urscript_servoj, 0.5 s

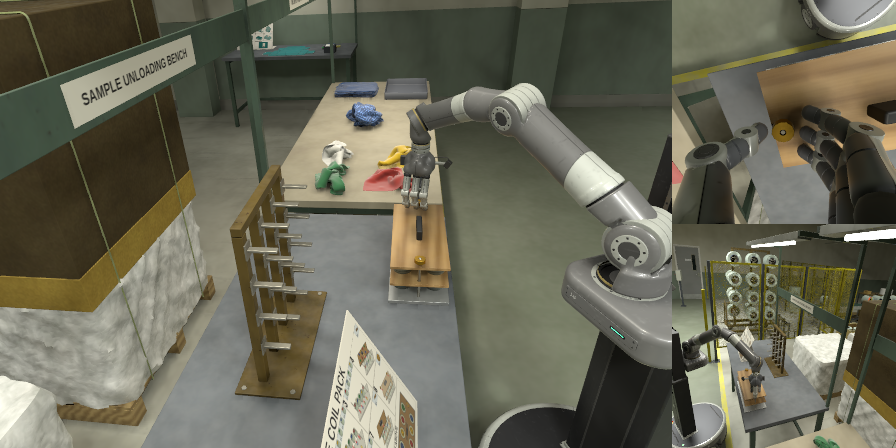R joints 66 51 -17 64 -8 79 -155, 239 -675 160, 0 0 -100, 64 77 0, 42, tips 0 -34 176, 30 31 178, 0 31 178, -30 31 178. Torso joints 761. Base. Camera 895 624 902, -23 -84 -50, -95 29 -5
servoj([1.1577, 0.8983, -0.2899, 1.1138, -0.1412, 1.3724, -2.7037])
rq_move(184)
set_thumb([0.000, -0.034, 0.176])
set_index([0.030, 0.031, 0.178])
set_middle([0.000, 0.031, 0.178])
set_ring([-0.030, 0.031, 0.178])
set_torso([0.761])
set_base([0.000, 0.000, 0.0000])

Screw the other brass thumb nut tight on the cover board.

servoj([1.1836, 0.8948, -0.2414, 1.1171, -0.1782, 1.3617, -2.8920])
set_thumb([0.000, -0.035, 0.176])
set_base([0.000, 0.000, 0.0001])
